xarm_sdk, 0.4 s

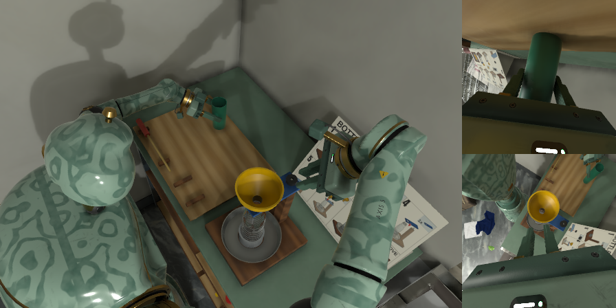R 466 -172 1271, -22 45 -87, 73 66 16, 20. L 605 384 880, 69 -60 -42, 66 75 0, 56. Base. Camera 132 -391 1845, 34 49 -80, 84 -54 2
right.set_servo_cartesian([465.8, -172.1, 1270.8, 169.7, -28.0, 137.1])
right.set_gripper_position(152)
left.set_servo_cartesian([605.2, 384.3, 880.4, 180.0, 65.2, 138.9])
left.set_gripper_position(434)
base.move(0.0, 0.0, 0.0)

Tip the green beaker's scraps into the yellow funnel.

right.set_servo_cartesian([465.8, -172.0, 1270.8, 169.7, -28.0, 137.1])
left.set_servo_cartesian([605.5, 384.1, 885.8, 179.8, 65.2, 138.9])
left.set_gripper_position(374)
